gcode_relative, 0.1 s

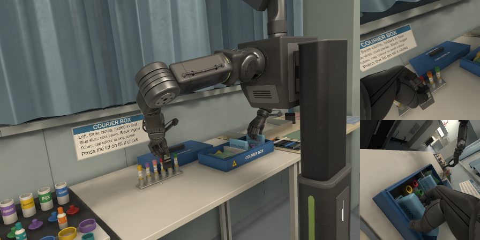R 344 -280 72, 21 -1 -98, -5 100 -2, 35, tips 13 14 105, 18 62 105, 4 62 105, -11 62 102, -23 63 92. L 402 295 136, -6 -38 -92, -99 16 -1, 11, tips 13 -27 104, 18 -51 105, 4 -50 105, -10 -50 102, -23 -47 92. Base. Camera -464 921 473, 76 -63 -19, -65 -75 -10

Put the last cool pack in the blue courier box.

T1 G91 G1 X0.0 Y0.0 Z0.0 A0.0 B0.0 C0.0 S32.3
T2 G91 G1 X0.0 Y0.0 Z0.0 A0.0 B0.0 C0.0 S0.0
